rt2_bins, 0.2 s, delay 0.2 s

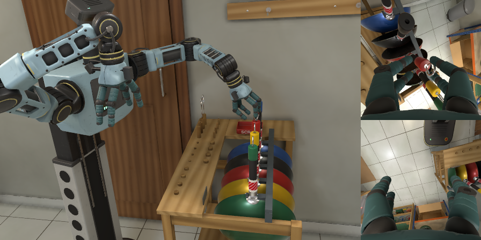R 369 -272 494, 0 0 -100, 0 100 0, 112, tips 19 -66 131, 19 66 131, -19 66 131, -19 -66 131. L 541 312 267, 39 15 -91, 91 -17 37, 32, tips 18 25 131, 19 -24 131, -19 -24 131, -19 27 131. Base. Camera 947 -973 847, -45 80 -40, 88 46 -8

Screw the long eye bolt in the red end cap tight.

0 128 128 128 128 128 128 0 128 128 128 128 128 128 128 128 128 128 128 128 128 139 128 128 127 146 180 128 128 128 128 128 128 128 128 128 128 127 128 128 128 128
